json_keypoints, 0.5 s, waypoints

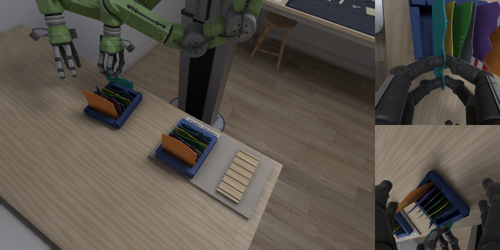R 487 -258 979, 31 35 -88, -56 -68 -47, 126, tips 19 -74 147, 18 74 147, -18 74 147, -18 -74 147. L 385 -163 936, 35 7 -93, 93 12 35, 0, tips 18 14 147, 18 1 142, -18 2 142, -18 15 147. Base. Camera 811 417 1574, -50 -26 -82, -54 84 6
{"right": {"points": [449.8, -299.5, 1084.7, 528.1, -208.0, 1012.5, 445.8, -307.7, 944.5], "thumb": [18.9, -74.2, 147.1], "index": [18.4, 73.6, 146.9], "middle": [-18.4, 74.4, 146.9], "ring": [-18.4, -74.0, 146.6]}, "left": {"points": [343.2, -171.6, 1048.2, 394.2, -162.2, 939.5, 375.7, -164.6, 932.5], "thumb": [18.4, 14.1, 147.1], "index": [18.4, 0.8, 142.1], "middle": [-18.4, 1.7, 141.6], "ring": [-18.4, 15.3, 147.4]}, "base": [0.0, 0.0, 0.000]}

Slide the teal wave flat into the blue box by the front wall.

{"right": {"points": [449.8, -298.6, 1085.0, 528.1, -207.2, 1012.7, 445.8, -307.0, 944.9], "thumb": [18.8, -74.1, 147.2], "index": [18.4, 73.6, 147.1], "middle": [-18.4, 74.3, 146.9], "ring": [-18.4, -73.9, 147.2]}, "left": {"points": [339.0, -170.9, 996.6, 393.6, -160.7, 889.8, 375.0, -162.8, 882.0], "thumb": [18.4, 10.0, 145.3], "index": [18.4, 4.9, 139.6], "middle": [-18.4, 6.1, 139.2], "ring": [-18.4, 11.1, 146.1]}, "base": [-0.1, 0.3, 0.000]}
